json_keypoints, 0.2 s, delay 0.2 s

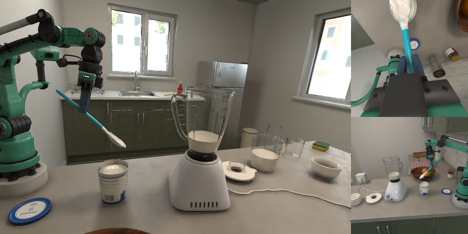R 213 -140 286, -18 0 -98, -7 -100 2, 15. Camera 266 -685 405, 35 90 -25, 94 -34 7
{"arm": {"points": [234.7, -139.4, 404.4, 214.3, -122.6, 286.1, 211.7, -157.1, 286.7]}}

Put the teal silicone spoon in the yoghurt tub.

{"arm": {"points": [247.8, -148.1, 374.1, 208.3, -137.5, 260.8, 208.0, -157.5, 260.8]}}
